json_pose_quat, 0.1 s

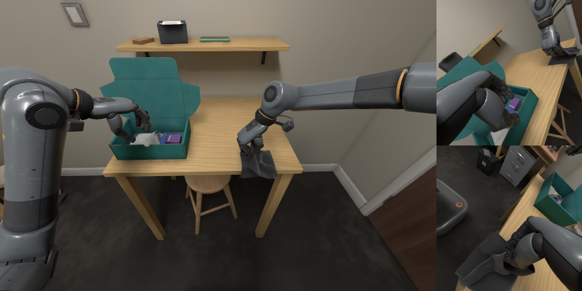R 548 -124 836, 1 -28 -96, -2 96 -28, 0, tips 15 37 124, 24 49 124, 6 48 125, -13 48 121. L 509 230 967, 18 -12 -98, -81 55 -21, 31, tips 17 -23 123, 26 -71 125, 6 -71 125, -15 -71 121. Base. Head 0 42. Camera 134 0 1253, 74 0 -67, 0 -100 0
{"right": {"position": [0.548, -0.124, 0.836], "rotation": [0.005, -0.009, 0.990, -0.142], "gripper": 0.000, "thumb": [0.015, 0.037, 0.124], "index": [0.024, 0.049, 0.124], "middle": [0.006, 0.048, 0.125], "ring": [-0.013, 0.048, 0.121]}, "left": {"position": [0.509, 0.230, 0.967], "rotation": [0.051, -0.465, 0.879, -0.095], "gripper": 0.031, "thumb": [0.017, -0.023, 0.123], "index": [0.026, -0.071, 0.125], "middle": [0.006, -0.071, 0.125], "ring": [-0.015, -0.071, 0.121]}, "base": [0.000, 0.000, 0.000], "head": [0.000, 0.734]}

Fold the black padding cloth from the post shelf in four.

{"right": {"position": [0.548, -0.119, 0.826], "rotation": [0.005, -0.009, 0.987, -0.159], "thumb": [0.020, 0.067, 0.110], "index": [0.023, 0.032, 0.116], "middle": [0.006, 0.039, 0.120], "ring": [-0.013, 0.047, 0.121]}, "left": {"position": [0.509, 0.230, 0.966], "thumb": [0.017, -0.023, 0.124]}, "head": [-0.002, 0.733]}
